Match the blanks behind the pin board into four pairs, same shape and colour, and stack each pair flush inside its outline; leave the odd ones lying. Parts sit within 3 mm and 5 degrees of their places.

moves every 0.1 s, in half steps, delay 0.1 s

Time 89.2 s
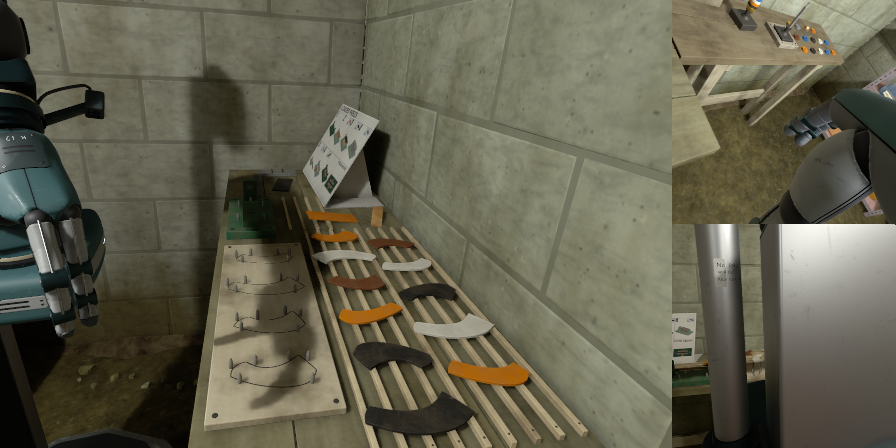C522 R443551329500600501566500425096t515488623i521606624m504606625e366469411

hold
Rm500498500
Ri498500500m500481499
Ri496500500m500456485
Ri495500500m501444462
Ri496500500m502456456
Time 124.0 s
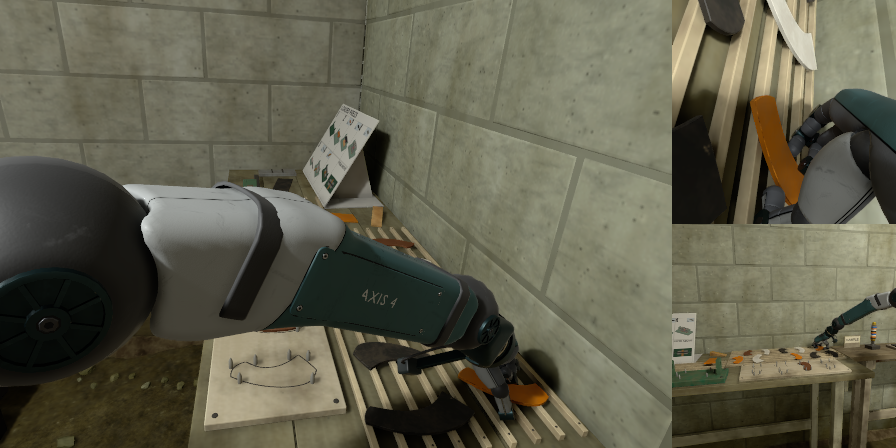C522 R567605357545587483536499593019t517522606i517570608m506544574e471523289

Ri500495500
Ri500495500
Ri501495500
Ri501495500
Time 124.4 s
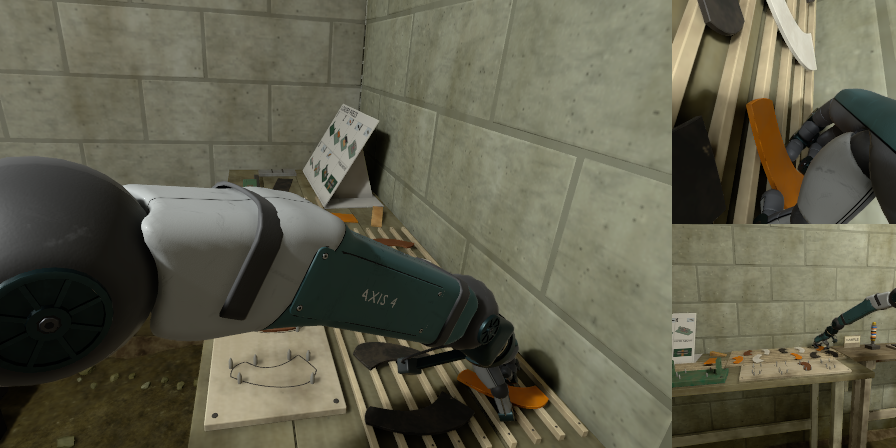C522 R567605357545587483536499593020t517519606i517565608m506544574e471523289

Rt500504499i501497498
R500500500t500510498i501492495m500500497
Rt501516496i502488492
R500498500t501515496i503486492m500500497
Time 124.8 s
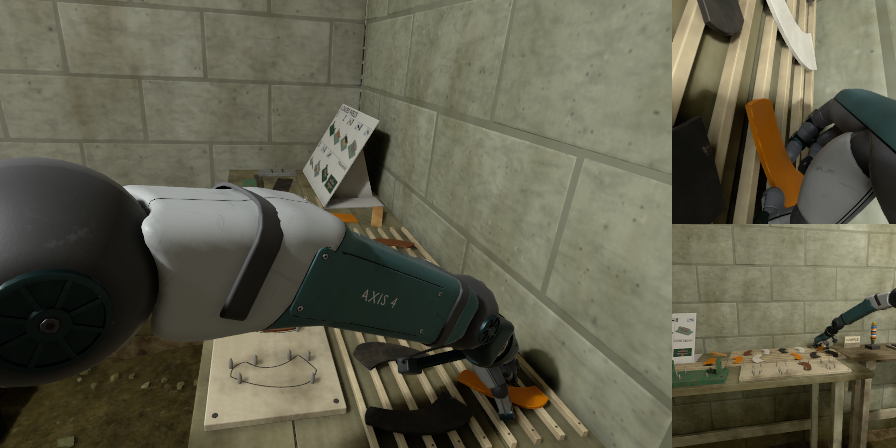C522 R567605357545588483536499593016t517522606i518563608m506544573e471523289

R502490500t500512496i502487493m500500497
R500480502t500509496i502488494m500500497
R486466507500498500500t499511495i501487493m500500497
R468458515500496500500t499509495m500500497
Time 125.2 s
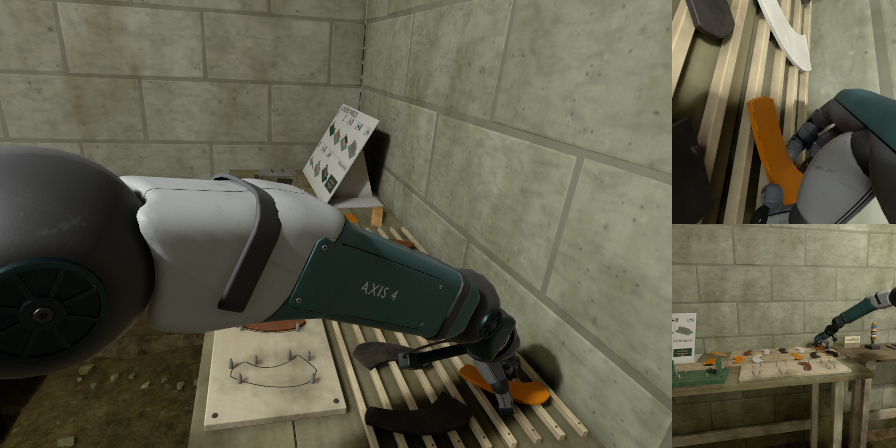C522 R567603357545587483536499593015t518524607i518564608m506544569e470522289

R437466530500492500500t499504497i502490496m500500497
R411482545500488500500t498502498i501492497m500500497
R390492554500484500500m500500497
R381494558500482502500t499504497i502490495m500500497
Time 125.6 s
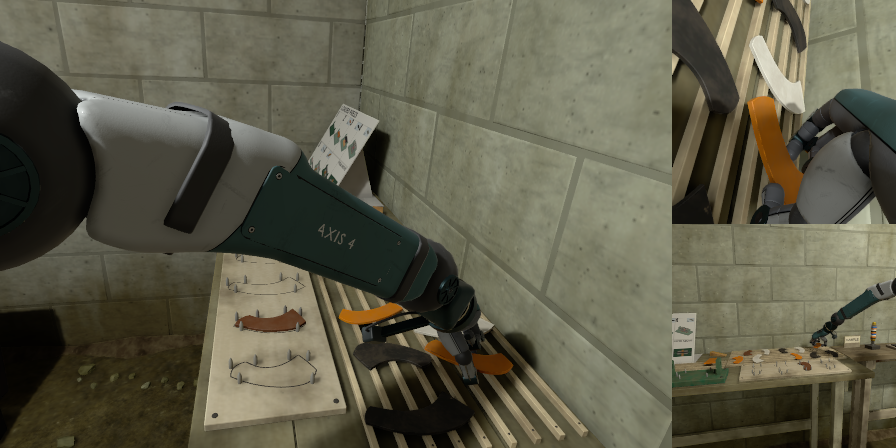C522 R553597364547587487529499596015t518524607i517565608m506544565e465511291

R379496559500482502500t499506496i502488494m500501498
R378496561500482502500t500508496i503487493
R378496561500480502500t500509496i503486493
R376496561500480502500t500510495i503484492
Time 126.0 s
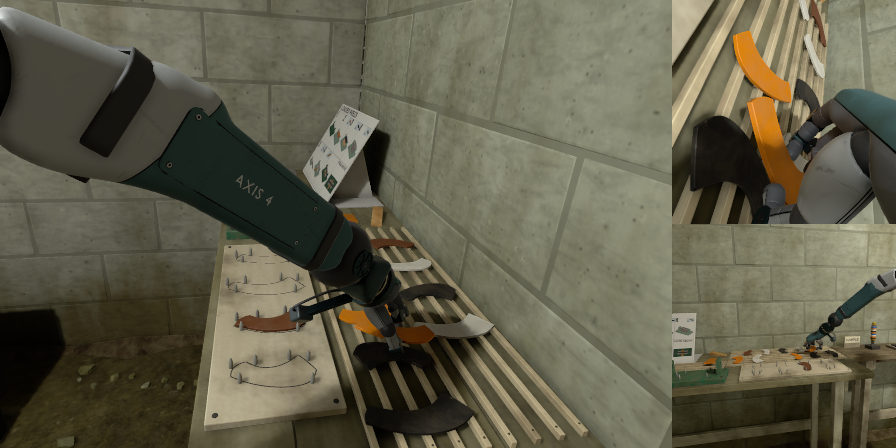C522 R528596376548588493516499599015t517525607i518565608m506545563e454501295

R377498559500480500500t500509496i502485493
R379498559500480500500t500507496i502486493m500501499
R378496561500480502500t499506497i502488495
R379496559500480502500t499503497i502490495
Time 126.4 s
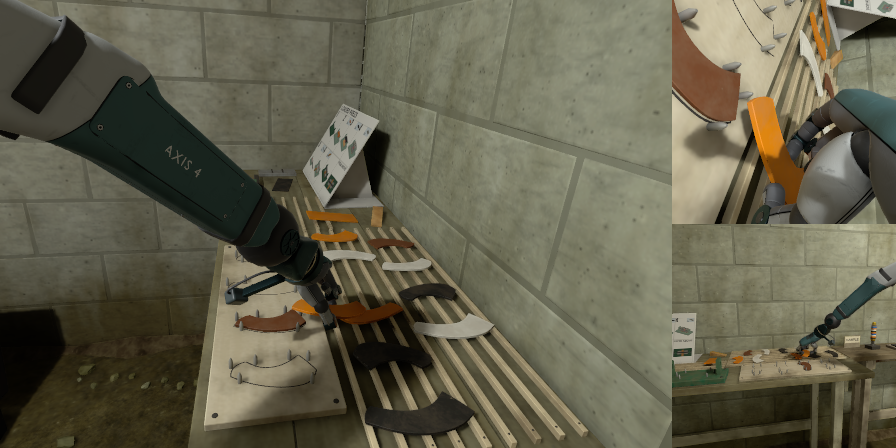C522 R503595388548588500501499600015t517525607i518565608m506545563e444496299

R393496552500482502500t499502497i502491496
R411496545500484500500i502491496
R434498534500488500500t499502498i501491496
R451500523
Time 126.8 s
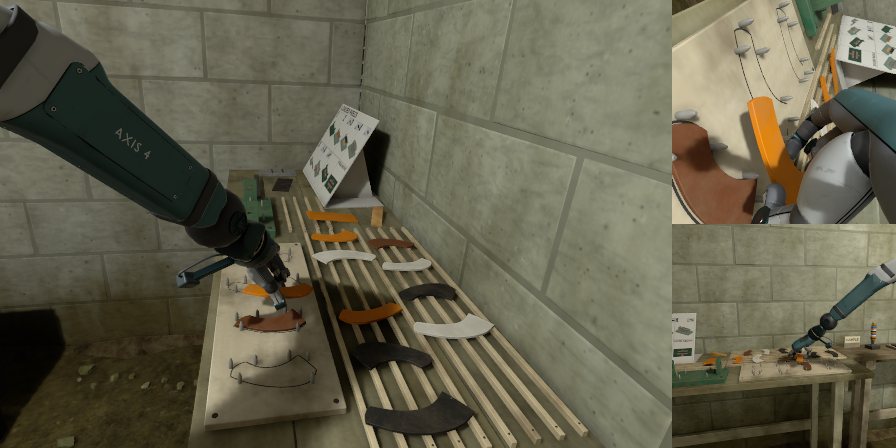C522 R483595398547588506489499599016t517524606i518565608m506546562e435494302

R472500512501496502500
hold
hold
hold
B504500500
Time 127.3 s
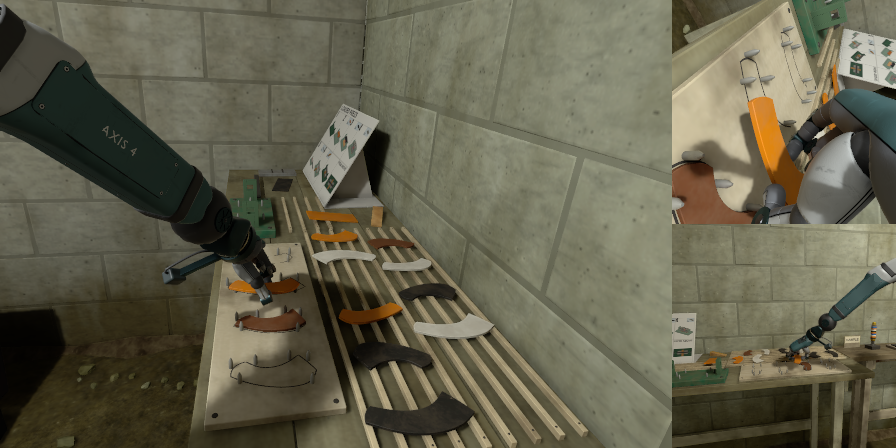C522 R478595400547588507487499599016t517524606i517565608m506546562e432494304

R500500500500500500500 B515500500
B532500499
B546500498
B554500497
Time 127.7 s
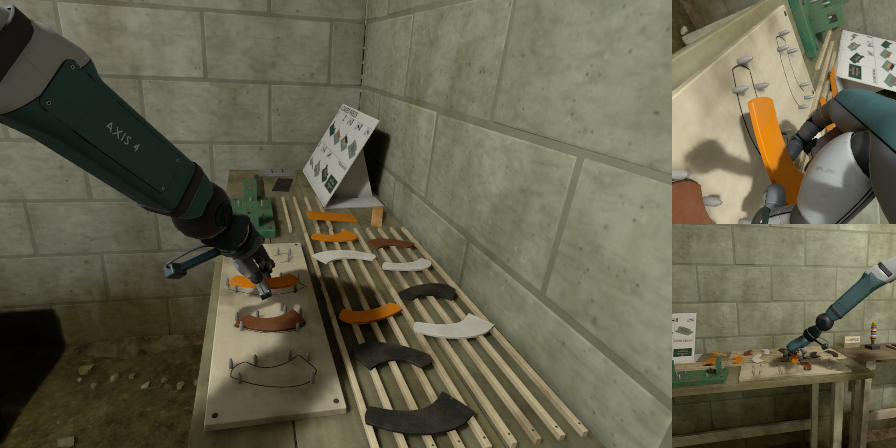C522 R477594406547588508487498599016t517524606i517565608m506546562e431494309

B556500497
B551500497
B540500497
B525500498
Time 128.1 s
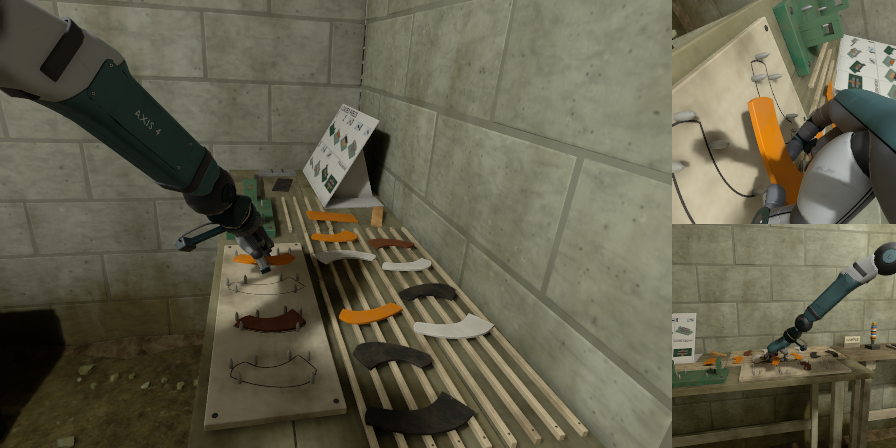C522 R473595428547588507487499599016t517524606i517565608m506546562e427494331

hold
hold
hold
hold
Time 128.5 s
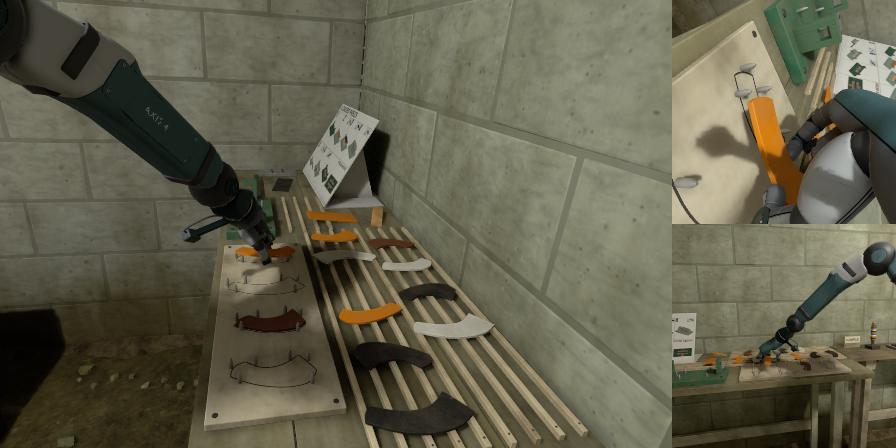C522 R473595433547588507488499599016t517524606i517565608m506546562e426494337

hold
hold
hold
R495502519502500500500
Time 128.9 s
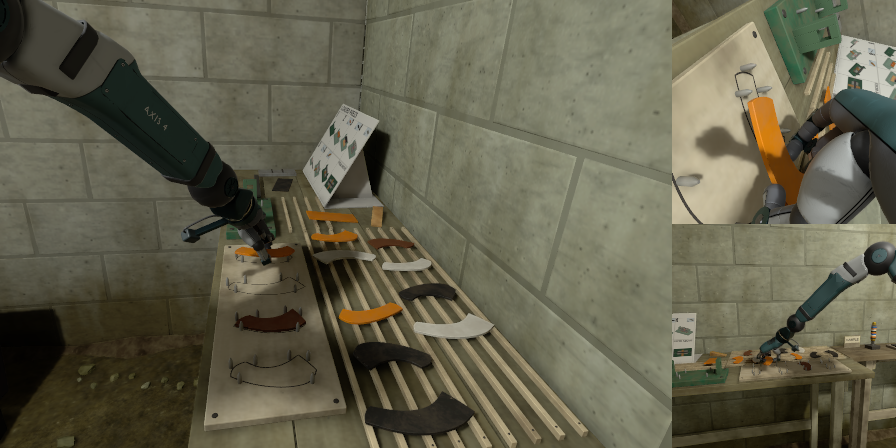C522 R473595433547588507488499599016t517524606i517565608m506546562e426494337

R493506537504498501500
R490508549506498499500
R490510551508498500500
R490514543
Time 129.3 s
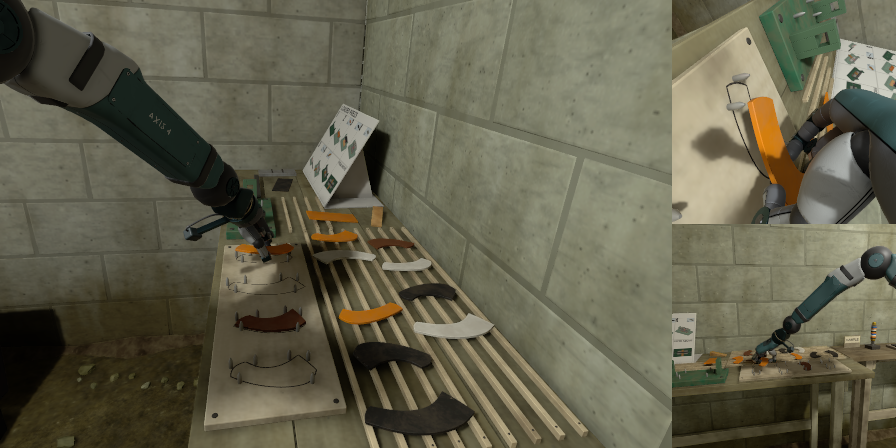C522 R472596439546588509487497599016t517524606i517565608m506546562e425498340

R493520529504500501500
R496524516
R497526505
R498524501
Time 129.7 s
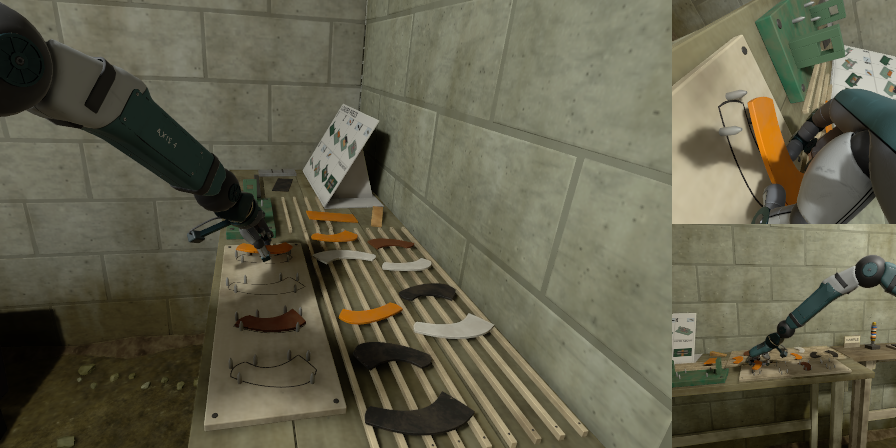C522 R470600446546588512487493599016t517524606i517565608m506546562e426504344

R498518500
R500508500
hold
R500502500t499502499
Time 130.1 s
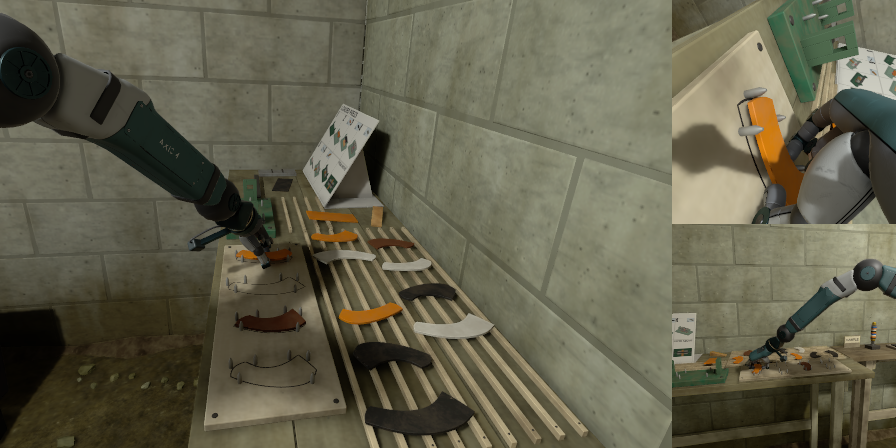C522 R470603446546588512487493599016t517524606i517565608m506546562e426506345

Rt499503499i502490496
Ri501492497
Rt500501500i500497499
Rt500499500i500501500
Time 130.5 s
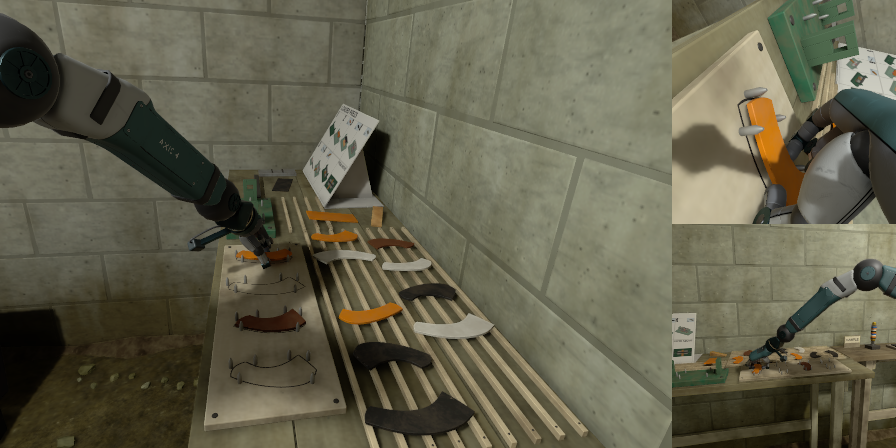C522 R470603446546588512487493599016t516524606i517565608m506546562e426506345

Rt500496501i500503500
Rt499494501i500504499
hold
Rt499496500
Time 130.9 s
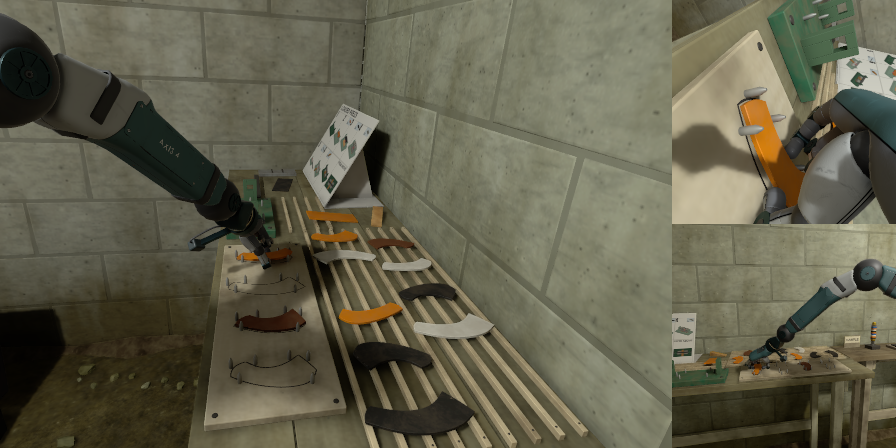C522 R470603446546588512487493599022t515521607i517569608m506546562e426506345

hold
R500500500t501498499
R500488500t502498499
R500474500
R500462502t501501500i499503500m500499504
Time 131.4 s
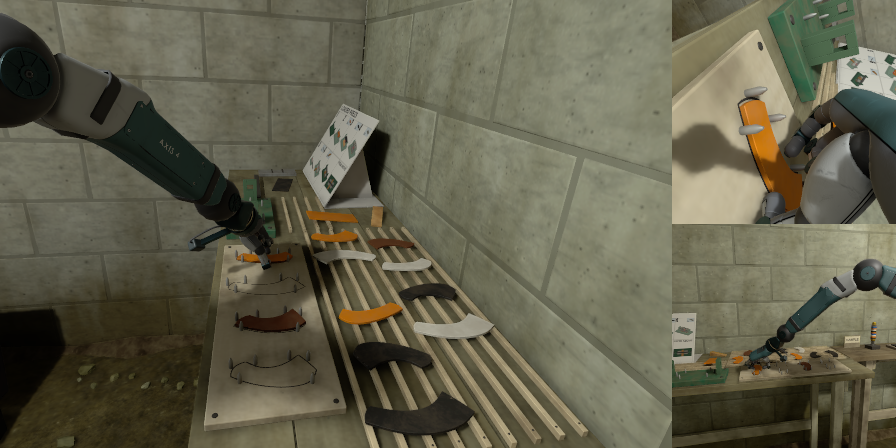C522 R470603446546588512487493599025t516518606i517570608m506546562e426506345

R498460500t501503500m500498507
R498474500t500503500m500499508
R500490500m500499507
Rm500500505
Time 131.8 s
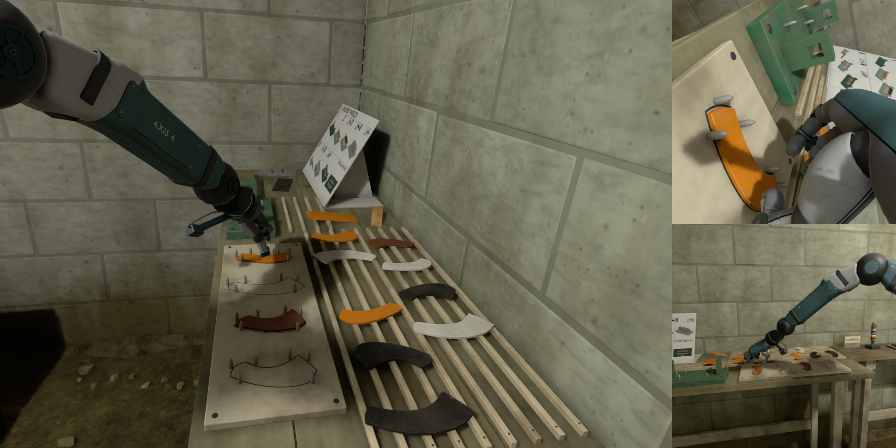C522 R470596446546588512487493599023t517520606i516573608m506544568e425502343

Rm500500504
hold
hold
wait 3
R517500488500502498500t500497500i500502499
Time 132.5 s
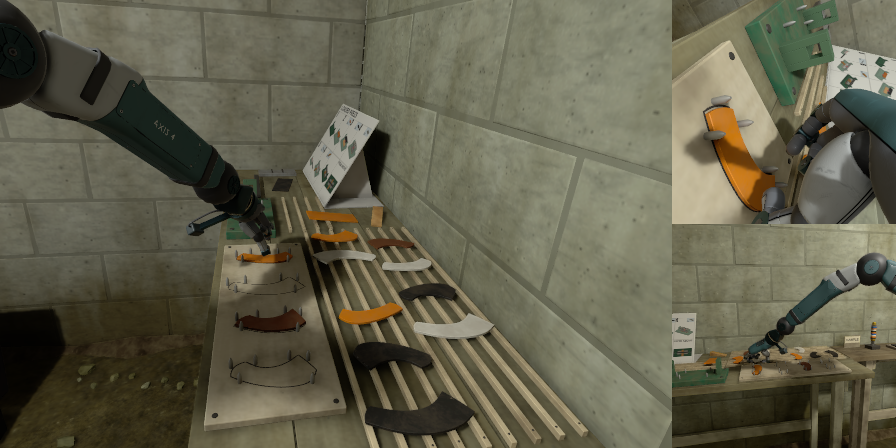C522 R470596446546588512487493599022t517521606i516573608m506544574e425502343

R535500473500504498500
R555500460499508496500i500502500
R570502449499510496500
R587502437499512496500
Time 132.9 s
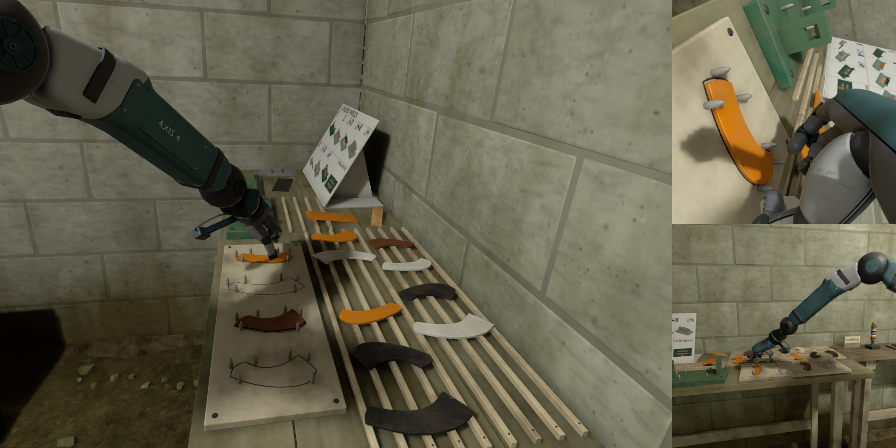C522 R477596442548587511489493599026t517518606i516575607m506544574e427501341

R600502427497514495500
R607500423498514493500
R607502423498514493500
R609502421497516495500
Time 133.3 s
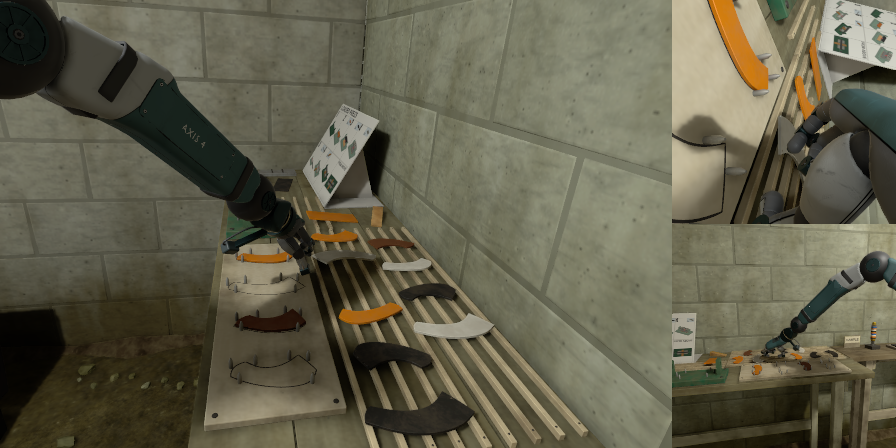C522 R496596428551586505498495600027t517518606i516575608m506544574e435499335

R607502421497516495500
R607502421497516495500
R607502421496514493500
R609502421496514493500
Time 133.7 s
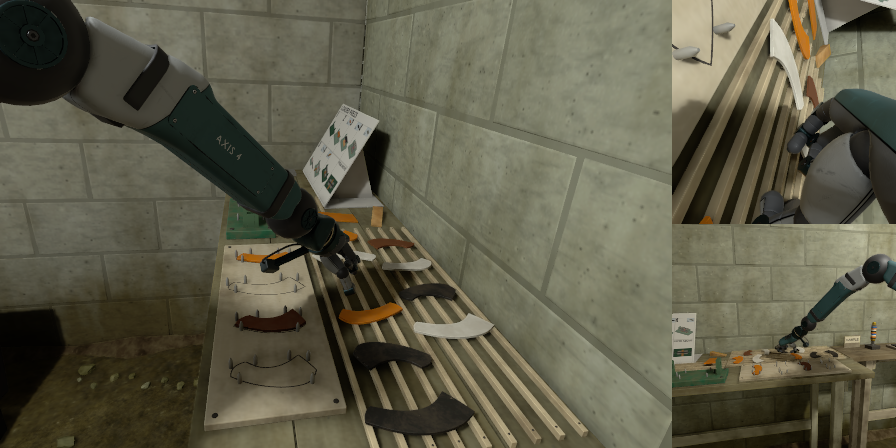C522 R518596412555584498509496599027t517518606i516575608m506544574e444499330

R605502422497514495500
R592502432497514495500
R580500441497510495500
R560500455497508497500
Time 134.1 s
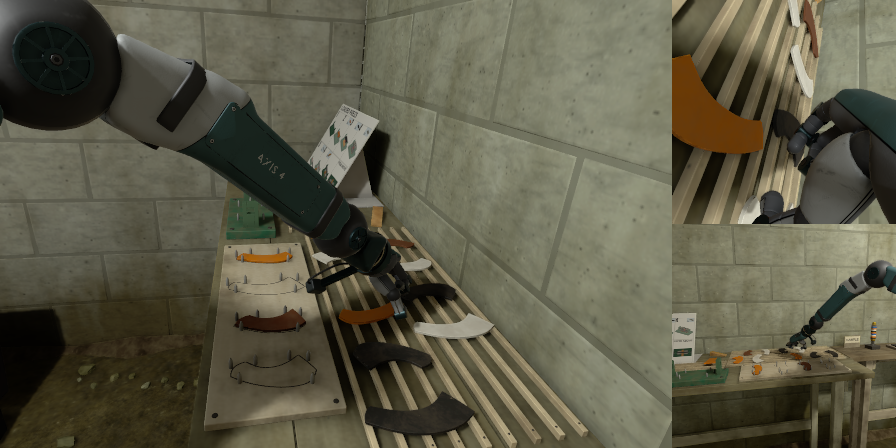C522 R539597397557581490519498598027t517518606i516575608m506544574e452503324

R543500467499506498500
R525500481
hold
hold
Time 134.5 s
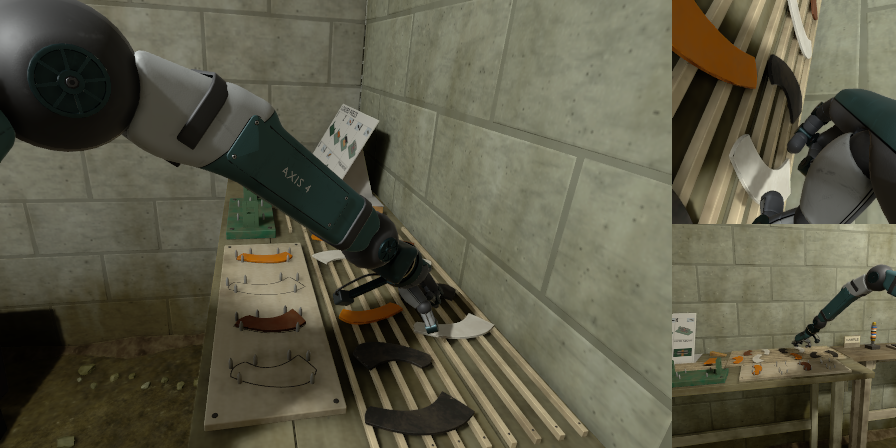C522 R549597390558580487523499597027t517518606i516575608m506544574e456505321

hold
R500518500
R498536501
R498538501
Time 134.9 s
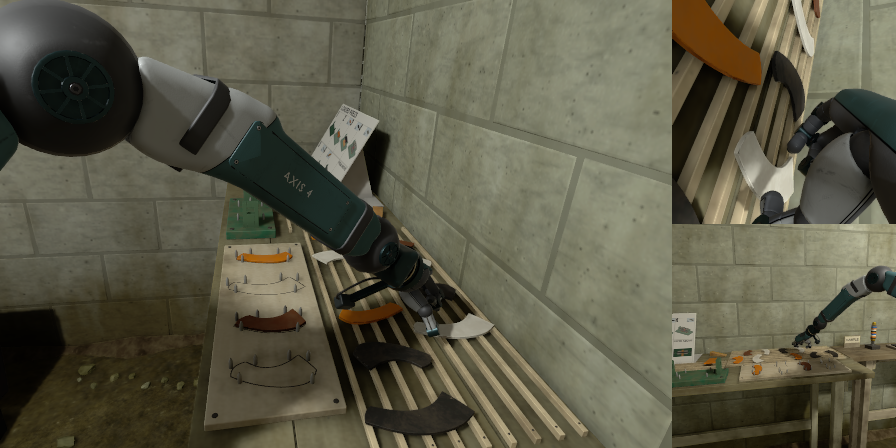C522 R549599389558580487523499597027t517518606i516575608m506544574e457506322

R500526502
R500512500
hold
hold
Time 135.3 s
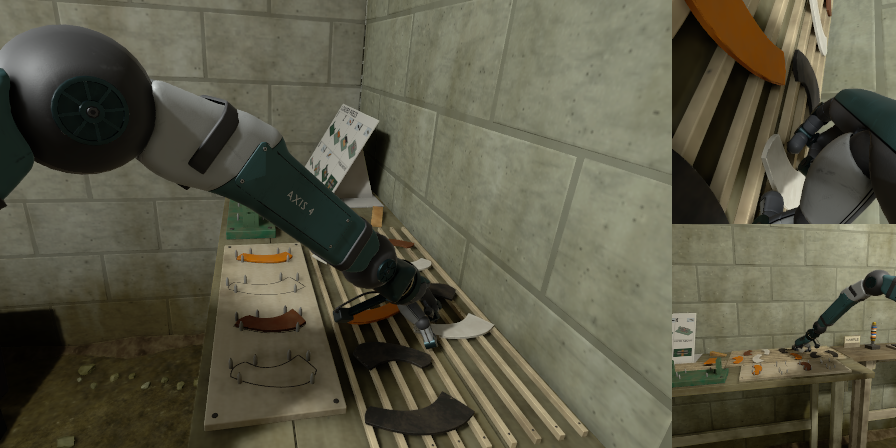C522 R549604390558580487523499597026t517518606i516575607m506544574e458509323

hold
R500500500t500505500i500495500
R500498500500500502500t501510500
R500498500501504506500t501509500i501495500
R502498500504508511500t500501500i500495500
R502500499506514518500t500498500i501496500
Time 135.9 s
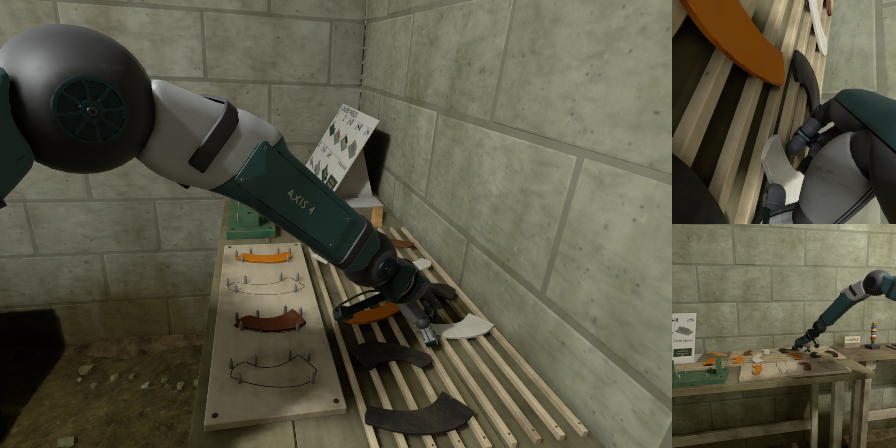C522 R549604390557581486524499597017t517526606i517571608m506544574e458509323

R502500499507518522500t500499500
R502500499508522525500t500502500i500498500
R502500499510526525500t499500500i500499500
R504500499513528524500t500501499i500497499m500500499
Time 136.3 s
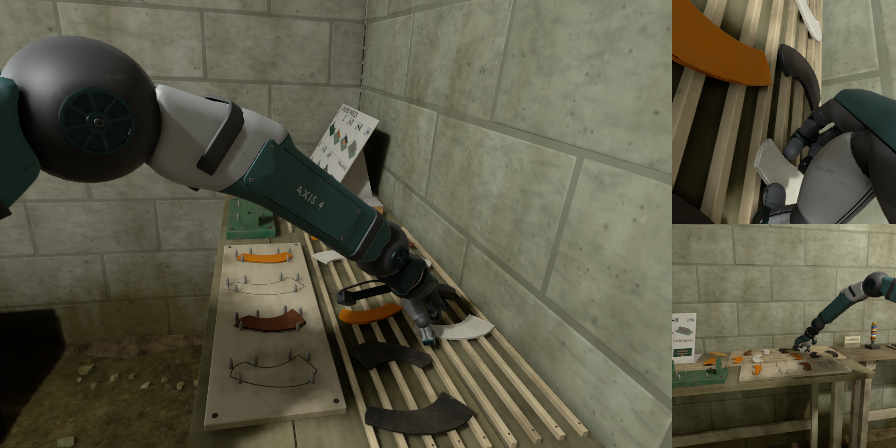C522 R549604389542589484536499593016t517525607i518567608m506544574e459511323

R504500499513528522500m500500497
R506500499513528522500t501503499i501496499
R508500500514528520500m500500497
R511502498512526517500m500500497
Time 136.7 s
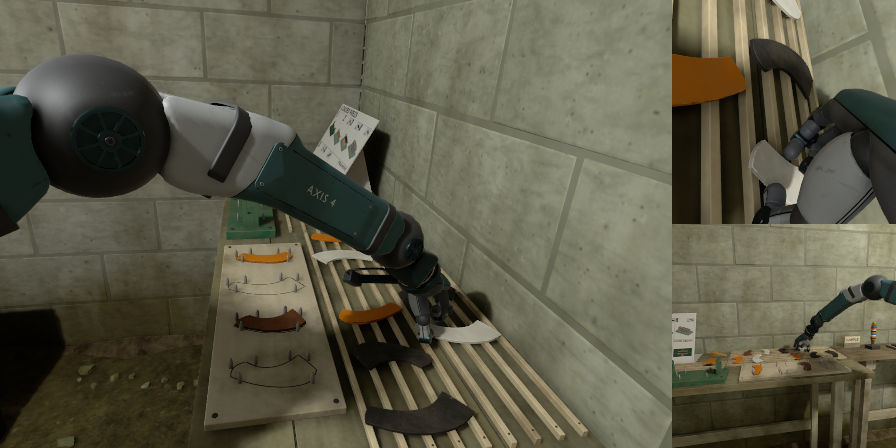C522 R549604389524596486554499584016t517525606i517567607m506544572e460514322

R513502497511524515500t500502499i500498500m500500497
R515502497510520511500m500500497
R515502497507514506500i500497500m500500497
R511502498
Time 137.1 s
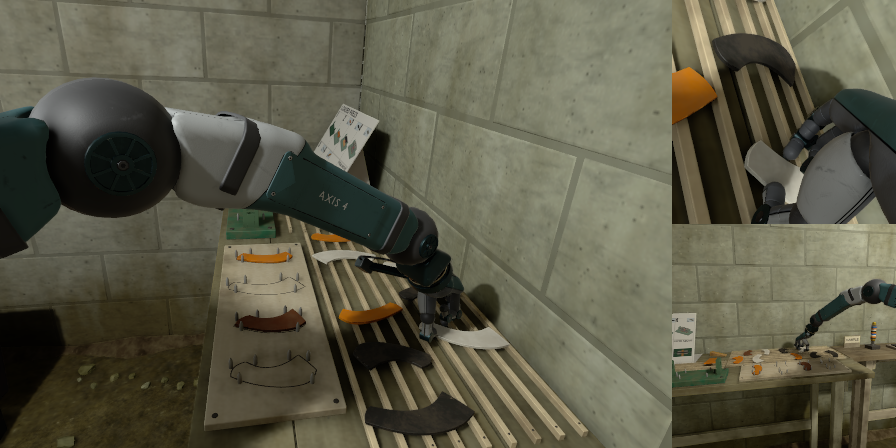C522 R551604389511599491568499573015t518525607i518566607m506544568e462518322

Rm500500499
hold
hold
R503502497501504502500
R506500493503508505500
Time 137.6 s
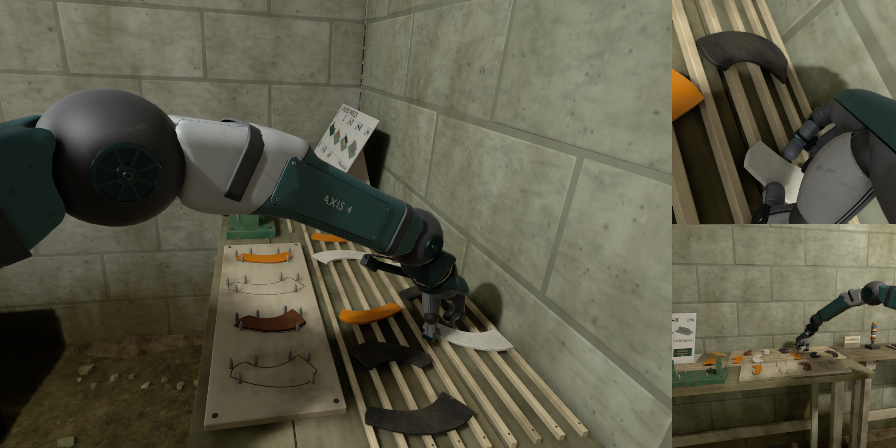C522 R552604389510599492570499571015t518525607i517566608m506544566e463519322

R506500491503510505500
R506502491503508503500t499502499
R503502495t499501499i500499500m500500501
Rt500501500i500502501m500499508
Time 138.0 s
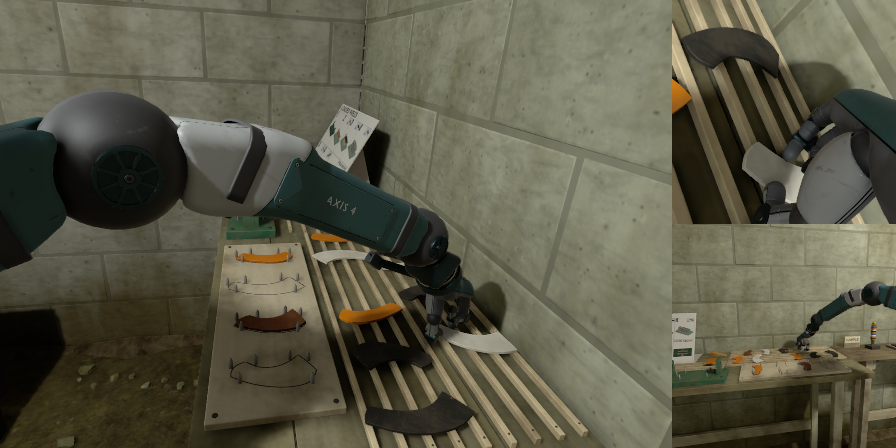C522 R553604388506600494575499567013t517526606i518564607m506544566e463519321

Rt500501500i499503501
Rm500500506
R500502500500502500500t500501500
R501502502503506503500i500501500
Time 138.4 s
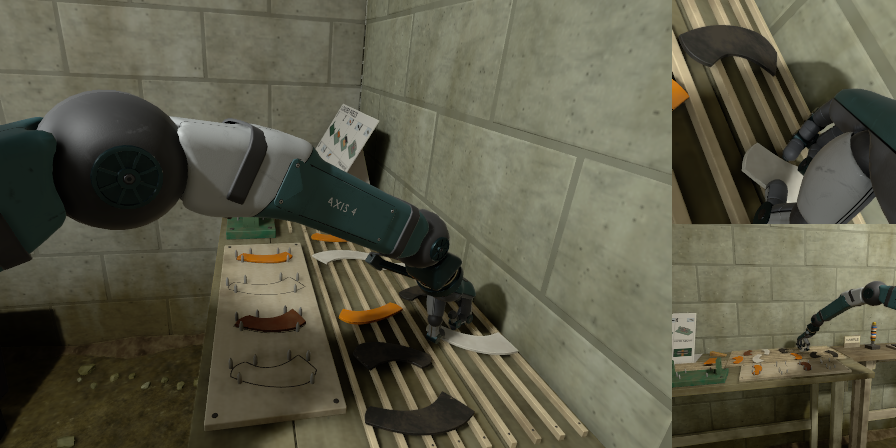C522 R553604388506600494575499566012t517527606i517566608m506543574e463519321

R501500502505510505500t501501501
R501502502
Ri500499500
hold
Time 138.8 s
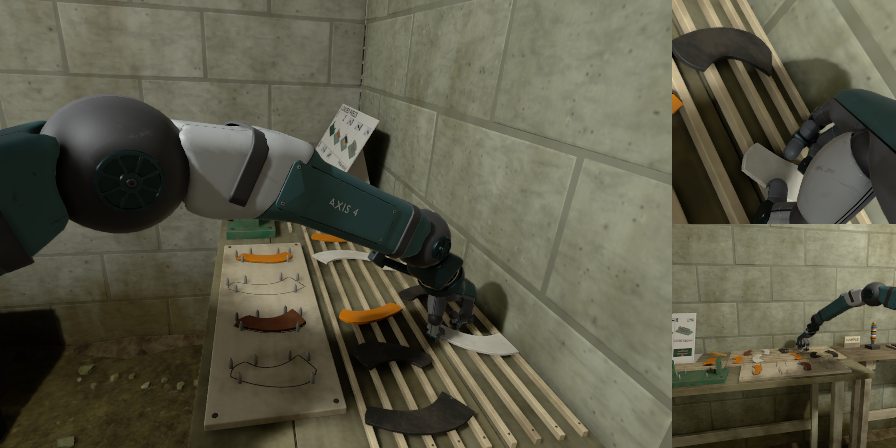C522 R553604388504600497578499563012t517528606i517567608m506543574e464520321

hold
R500500502t499489502i499510500
R500498500t498487502i499512499
R500494500t498486501i499510499
R502488499499496496500t498490500i500503500
